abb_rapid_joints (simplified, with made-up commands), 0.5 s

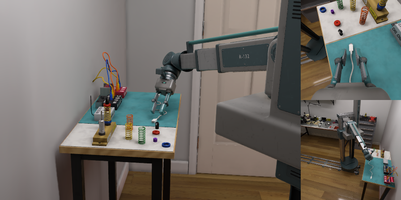R joints 9 76 116 98 37 -106 53, 617 46 40, -36 64 -68, 87 49 0, 26. Torso joints 707. Base. Camera -562 971 550, 76 -57 -30, -60 -80 1
MoveAbsJ [8.6,76.4,116.4,98.3,36.7,-106.1,53.0], v10, fine, tool0;
g_MoveTo 25.7;
Set_torso [706.6];
Set_base [0.0,0.0,0.0];

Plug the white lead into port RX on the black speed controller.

MoveAbsJ [7.1,74.5,113.6,95.6,37.3,-103.9,52.4], v60, fine, tool0;
Set_base [-0.1,-0.1,0.0];
